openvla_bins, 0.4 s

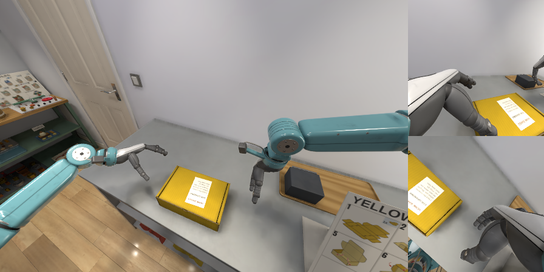R 162 184 440, -22 97 9, 30 -2 95, 62, tips 15 8 125, 21 86 125, 4 86 125. L -184 110 524, 74 63 24, -37 68 -63, 96, tips 16 12 123, 21 -106 124, 4 -107 125. Base. Camera 603, 0 -77 -64

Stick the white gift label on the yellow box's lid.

128 128 128 128 128 128 166 128 128 128 128 128 128 128 128 128 91 114 131 128 128 128 255 128 128 128 128 128 128 128 128 128 128 128 128
